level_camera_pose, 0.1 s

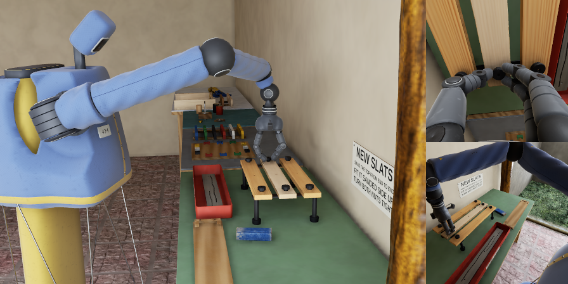R 219 511 1899, 0 100 1, -99 -1 14, 16, tips 0 -19 176, 15 18 178, -15 20 178. Base. Camera 650, -1 23 97, 100 3 0
R555628725500600501401499514016t500500500i500500500m500500500 B500500500

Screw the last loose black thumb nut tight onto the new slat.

R555628724500600501414499550001t500513495i500491497m500488496
